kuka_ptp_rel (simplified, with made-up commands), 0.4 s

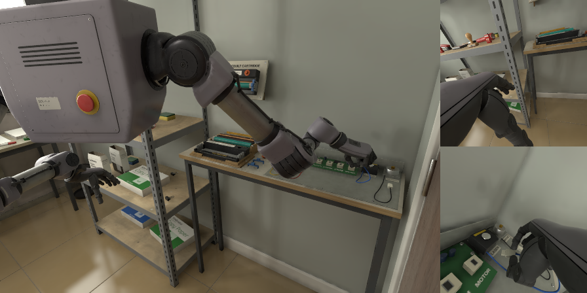R joints 8 40 68 -14 -77 103, 402 -732 50, 9 -30 -95, -23 -93 27, 2, tips 15 34 108, 22 58 109, 5 45 62, -12 43 56, -28 40 50. L joints -51 5 139 21 -44 7, 223 216 13, 9 -37 -92, -100 -7 -7, 96, tips 15 12 123, 26 -105 124, 5 -106 125, -16 -106 122, -40 -102 103. Torso joints 502. Base. Camera -498 -387 503, 91 19 -38, 18 -98 -7

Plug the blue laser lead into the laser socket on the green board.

R: PTP_REL {A1 4.07, A2 -4.16, A3 -2.60, A4 -9.90, A5 0.78, A6 -15.09}
R: GRIP(0.0)
L: PTP_REL {A1 -0.01, A2 -0.11, A3 0.00, A4 0.02, A5 -0.03, A6 -0.11}
